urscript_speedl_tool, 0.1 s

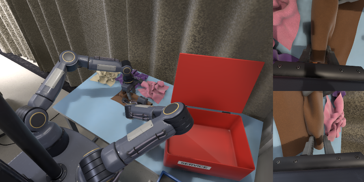R 54 835 697, 35 61 71, 34 -79 51, 24. L -29 852 783, 14 98 -10, -56 -1 -83, 38. Base. Camera 868, 0 72 70, 100 0 0

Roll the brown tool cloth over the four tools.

speedl(in_tool([-0.005, 0.004, -0.028, 0.00, 0.00, 0.00]), a=5) # right
rq_move(185) # right
speedl(in_tool([0.000, -0.008, -0.031, 0.00, 0.00, 0.00]), a=5) # left
rq_move(121) # left
set_base([0.000, 0.000, 0.00])
